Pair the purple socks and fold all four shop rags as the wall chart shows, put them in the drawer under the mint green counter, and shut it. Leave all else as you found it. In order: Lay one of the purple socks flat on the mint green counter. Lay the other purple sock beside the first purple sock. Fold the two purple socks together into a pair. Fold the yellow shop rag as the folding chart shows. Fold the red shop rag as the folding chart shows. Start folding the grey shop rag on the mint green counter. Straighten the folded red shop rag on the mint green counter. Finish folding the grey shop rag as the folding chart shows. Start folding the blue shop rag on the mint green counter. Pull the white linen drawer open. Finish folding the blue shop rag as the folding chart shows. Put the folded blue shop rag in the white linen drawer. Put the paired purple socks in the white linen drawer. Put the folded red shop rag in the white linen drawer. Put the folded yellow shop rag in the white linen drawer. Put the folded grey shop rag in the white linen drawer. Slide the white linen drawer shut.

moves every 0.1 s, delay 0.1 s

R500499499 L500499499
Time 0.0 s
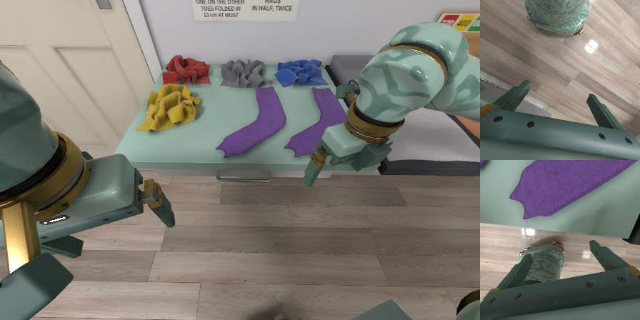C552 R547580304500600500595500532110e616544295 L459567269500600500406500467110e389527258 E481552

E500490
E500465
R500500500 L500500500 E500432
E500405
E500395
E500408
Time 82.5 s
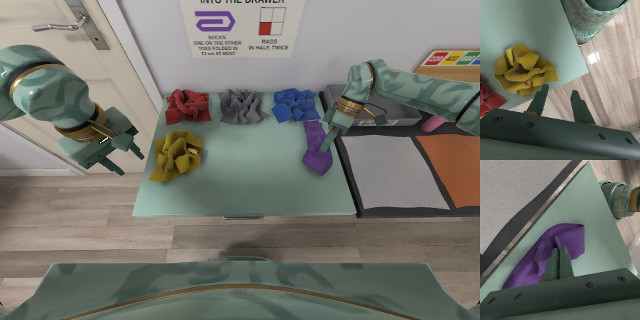C560 R563621329474587458456451425003e608551290 L433597301500600500437500423043e369538267 E500560

R501501500500499500500
hold
hold
hold
R500499500500500500510
R500499501500500500515
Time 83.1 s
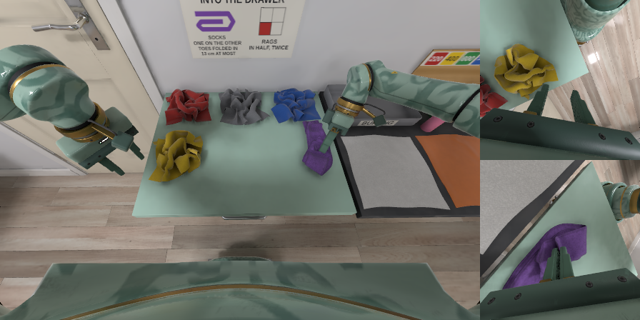C560 R563622329474587458456451425003e607552291 L433597301500600500437500422043e369538267 E500560

R501500502
R502499503500500500504
R503497504501500500500
R504493506502499499504
R506489508504499498500
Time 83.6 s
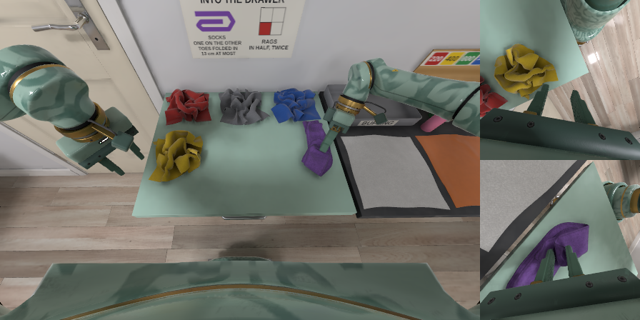C560 R564621331474587458456451424026e606551291 L433597301500600500437500422043e369538267 E500560

R507487511505498497504
R506487512505498497500
R505489513506498497500
R502492514507496497500
R499495515507494497500
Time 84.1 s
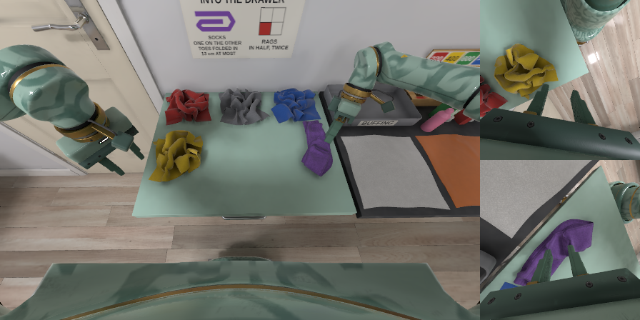C560 R567615337480592466457461419030e607547292 L433597301500600500437500422043e369538267 E500560

R497496517508491497500
R497497519510488498503
R497497520511485498500
R496497521510484497500
R496498520510484497500
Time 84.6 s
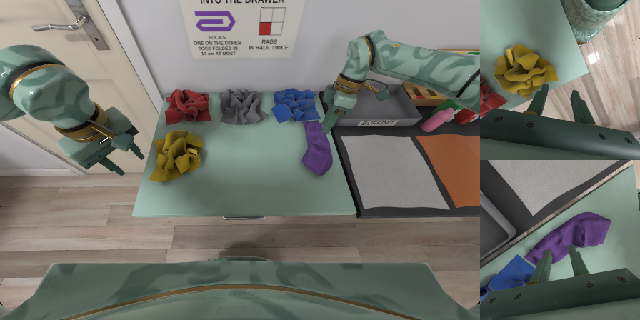C560 R565614347490597479474477406033e603544295 L433597301500600500437500422043e369538267 E500560

R496498520509484497500
R496498517508486497500
R496498514507488497503
R498499510505491498500
R499499507503494498500
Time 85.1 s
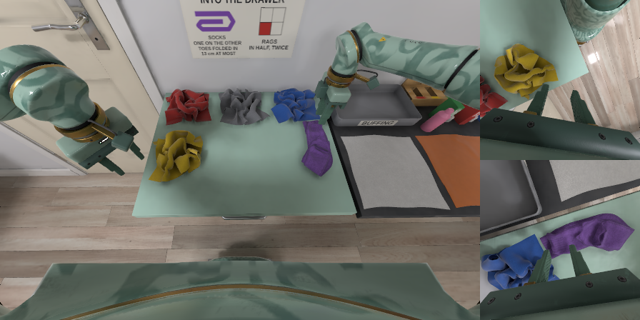C560 R563613356499600491497491400036e598543299 L433597301500600500437500423043e369538267 E500560

R500499503501497499500
hold
hold
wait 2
R499502500
R499506499
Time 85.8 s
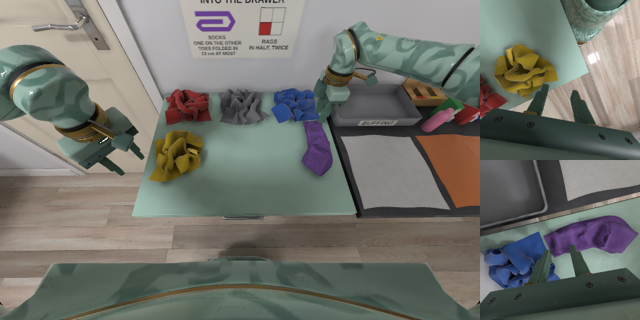C560 R563613357500600493501493400036e597542299 L433597301500600500437500422043e369538267 E500560

R499511499
R500515499501500500497
R500516499
R500514499
R499513499
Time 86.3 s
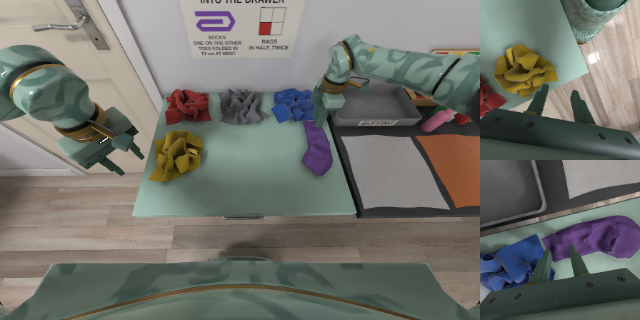C560 R563620357500600493501493400033e596546299 L433597301500600500437500422043e369538267 E500560

R500512499
R500510499
R500509499
R500507499
R500505499
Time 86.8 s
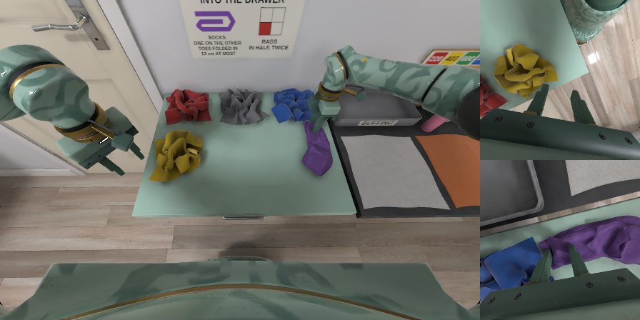C560 R563625357500600493501493400033e595549300 L433597301500600500437500422043e369538267 E500560

hold
hold
R500503499499500500492
hold
R500502499499500500503
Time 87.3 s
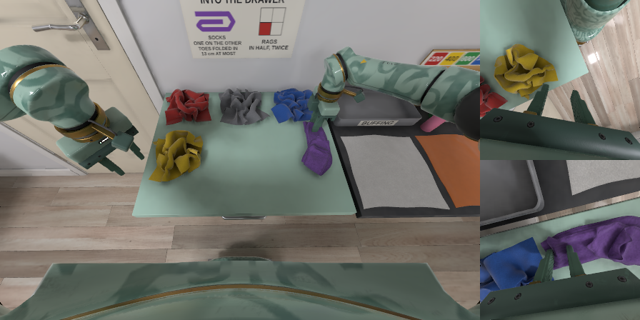C560 R563626357500600494501494400025e595550300 L433597301500600500437500422043e369539267 E500560

hold
hold
R501503499500500500490
R501503499500500500490
hold
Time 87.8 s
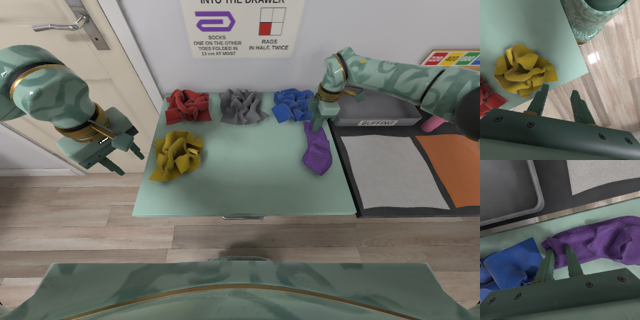C560 R563626357500600494501494400018e595550300 L433597301500600500437500423043e369539267 E500560

R500502498499500500504
hold
hold
R500502499499500500491
hold
R500502499500499500495
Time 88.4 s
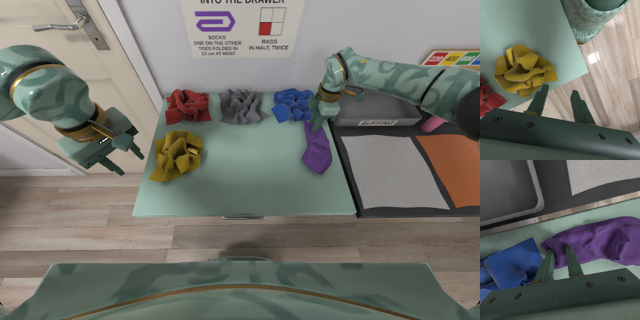C560 R563626357500600493501493400020e594550300 L433597301500600500437500422043e369538267 E500560

R500502498500499500503
hold
hold
R500502499499500500492
hold
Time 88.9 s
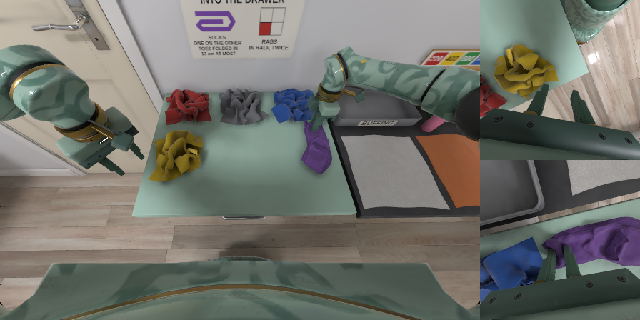C560 R563626357500600494501494400017e595550300 L433597301500600500437500422043e369538267 E500560

hold
R500502499500500500503
R500502499500500500497
R501502499500500500494
hold
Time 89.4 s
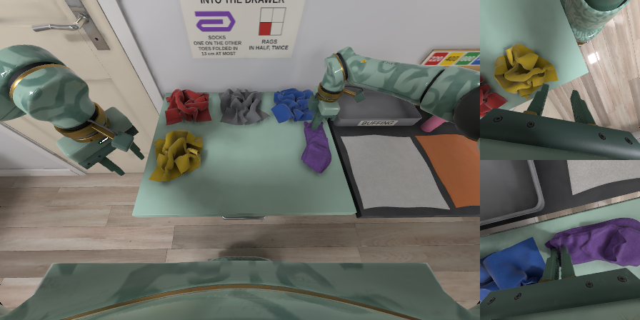C560 R563626357500600493501493400006e594550300 L433597301500600500437500422043e369538267 E500560

hold
hold
R500502499500500499490
hold
hold
hold
